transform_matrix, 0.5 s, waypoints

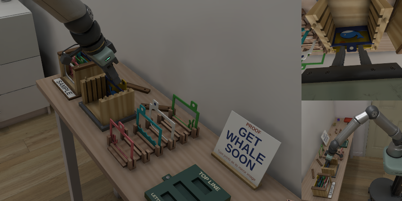R 651 226 119, 41 -2 -91, 0 100 -2, 33. Camera 253 -512 612, 49 66 -57, 82 -58 2
matrix: -0.913 -0.002 0.407 0.651 -0.011 1.000 -0.021 0.226 -0.407 -0.024 -0.913 0.119; gripper: 0.033

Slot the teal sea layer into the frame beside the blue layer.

matrix: -0.913 0.000 0.407 0.651 -0.010 1.000 -0.022 0.218 -0.407 -0.024 -0.913 0.147
